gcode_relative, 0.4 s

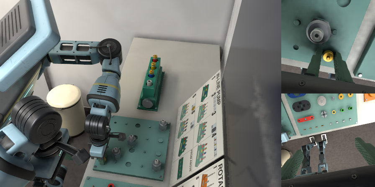R 423 -280 378, 0 0 -100, 0 -100 0, 110. L 413 13 15, 1 0 -100, 0 -100 0, 26. Base. Camera 675 -589 982, -13 71 -69, 99 17 -1

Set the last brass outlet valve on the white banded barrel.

T2 G91 G1 X0.2 Y-0.1 Z3.6 A0.0 B0.0 C0.0 S0.4
